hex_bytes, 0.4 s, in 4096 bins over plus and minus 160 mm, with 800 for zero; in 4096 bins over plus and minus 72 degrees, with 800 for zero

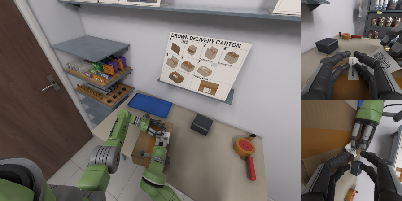R 60 628 328, 21 53 82, 12 -85 51, 23, tips 19 -11 147, 18 29 148, -18 29 147, -18 -11 147. L 76 648 428, 94 25 -23, -23 0 -97, 6, tips 19 11 146, 18 -11 147, -18 -13 147, -18 15 147. Base. Camera 789, 0 68 73, 100 0 0

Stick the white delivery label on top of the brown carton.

7F27F78297FE7F27FCD7B80080080080080080080080080080080080085E7DE7DC8028127F9F4B8008008008008008008008167F88007E77F6800800800
